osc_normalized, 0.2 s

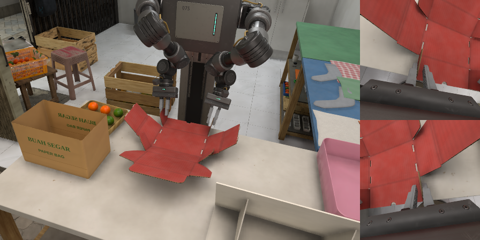R 400 -86 820, 55 10 -83, -4 -99 -14, 14. L 408 135 821, 54 -14 -83, -4 -99 14, 15. Base. Camera 1446 167 1533, -81 -14 -57, -21 98 6

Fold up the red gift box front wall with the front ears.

[0.000, 0.000, 0.000, 0.006, -0.011, 0.002, 0.74, 0.001, 0.004, 0.000, -0.004, -0.008, 0.003, 0.72, 0.000, 0.000, 0.000]
